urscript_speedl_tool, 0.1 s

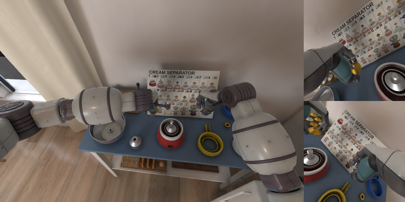R 236 623 460, 0 100 -1, -24 1 97, 26, tips 21 35 153, 34 82 154, 9 81 154. L -30 654 493, 0 100 2, -8 2 -100, 50, tips 21 -23 153, 34 -93 155, 9 -93 154. Base. Camera 810, -4 76 65, 100 6 0

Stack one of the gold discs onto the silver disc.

speedl(in_tool([0.000, 0.000, 0.000, 0.00, 0.00, 0.00]), a=5) # right
rq_move(198) # right
set_thumb([0.000, 0.000, 0.000]) # right
set_index([0.000, 0.000, 0.000]) # right
set_middle([0.000, 0.000, 0.000]) # right
speedl(in_tool([0.182, 0.140, -0.061, 0.00, 0.00, 0.00]), a=5) # left
rq_move(180) # left
set_thumb([0.000, 0.000, 0.000]) # left
set_index([0.000, 0.000, 0.000]) # left
set_middle([0.000, 0.000, 0.000]) # left
set_base([0.000, 0.000, 0.00])
